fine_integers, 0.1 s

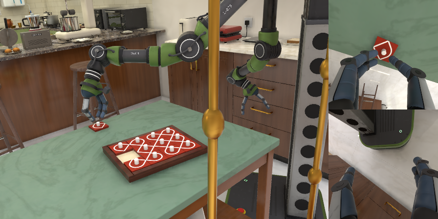R 128 -356 610, -29 33 -90, 96 9 -28, 126, tips 0 -75 146, 12 74 147, -12 74 147. L 690 436 859, 0 0 -100, 24 97 0, 24, tips 0 21 145, 12 -20 146, -12 -20 146. Base. Camera 49 1359 1293, 33 -87 -36, -94 -33 -7
12797,-35594,61045,-18607,-19394,-509,12610,0,-7484,14559,1151,7363,14674,-1152,7363,14674,68987,43648,85945,-3825,-31139,4,2408,0,2127,14527,1151,-2008,14634,-1152,-1974,14620,0,0,0

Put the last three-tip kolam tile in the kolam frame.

12779,-35555,61071,-18616,-19399,-504,12610,0,-7483,14560,1152,7360,14675,-1151,7361,14675,69077,43639,85500,-3860,-31203,0,2412,0,2209,14534,1152,-2018,14629,-1152,-1922,14612,6,-3,-2
